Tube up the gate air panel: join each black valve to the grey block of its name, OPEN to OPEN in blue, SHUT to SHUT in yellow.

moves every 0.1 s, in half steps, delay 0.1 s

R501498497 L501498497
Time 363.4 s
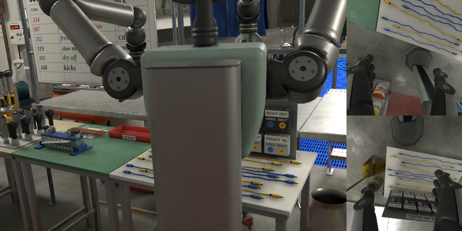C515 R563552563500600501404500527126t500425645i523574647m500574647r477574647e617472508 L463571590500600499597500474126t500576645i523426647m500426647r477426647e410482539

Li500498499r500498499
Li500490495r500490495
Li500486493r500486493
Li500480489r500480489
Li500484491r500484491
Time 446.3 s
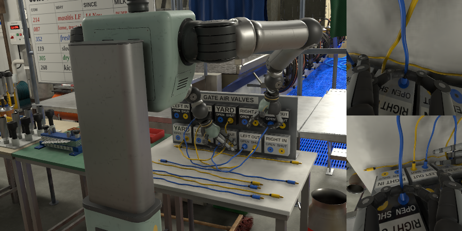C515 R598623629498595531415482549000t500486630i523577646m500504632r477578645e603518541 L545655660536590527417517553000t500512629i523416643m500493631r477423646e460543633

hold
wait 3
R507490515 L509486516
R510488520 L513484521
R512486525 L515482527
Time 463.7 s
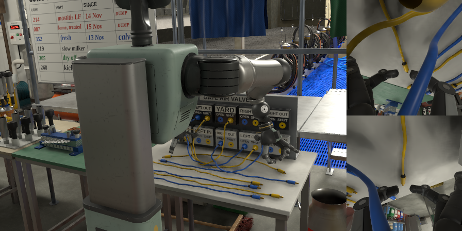C515 R603654605527593474583492556021t500480629i523602629m500519631r477603629e585551562 L489654660467593518476510403021t500520629i523398630m500481630r477397629e452547640

hold
L471502522495476504500e508504498
L474502517495480504500i500493493
L476502512495484504500i500493492
L479500507495486504500i500489488
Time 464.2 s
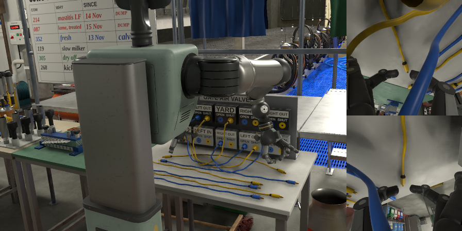C515 R603654605527593474583492556021t500480629i523602629m500519631r477603629e585551562 L489654660467593518475510404021t500520629i523398630m500481630r477397629e453545640

L484498503497488503500i500490488
L487498500496490501500i500491488
L491496497496494501500i500492489
L490496495498496501500i500493490
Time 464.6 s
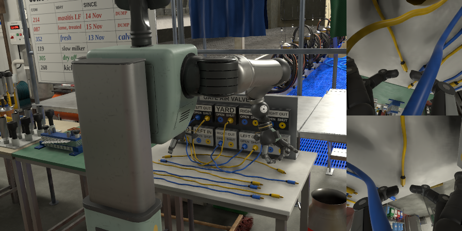C515 R603654606527593474583492556021t500480629i523602629m500519631r477603629e586551562 L488654659467592518471508405021t500520629i523395627m500481630r477397629e453545640

L483498493498498501500i500494490
L472498492499500498500i500494491
L465498501499494498500i500495492
L462498512502486499500i500497493
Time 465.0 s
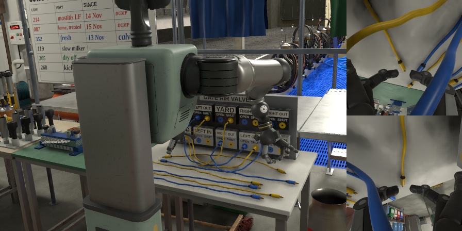C515 R603654606527593474583492556021t500480629i523602629m500519631r477603629e586550562 L486655657467593518467507406021t500520629i523391623m500481630r477397629e450545641

L470496518504480499500i500498495
L479496519504474499500i500499496
L488496521504470499500i500499496
L491498524504468499500i500499496
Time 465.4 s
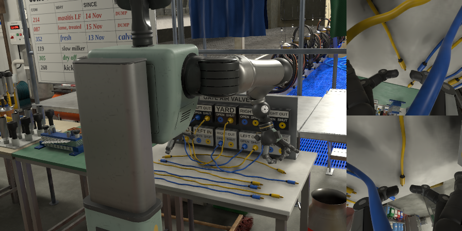C515 R604654605526593474583492556021t500480629i523602629m500519631r477603629e586550561 L486654658466593516471506404021t500520629i523391623m500481630r477397629e451546641

L493500525504468499500i500498495
L493500525502468499500i500496493
L487502525500470500500i500494491
L480502523i500492489
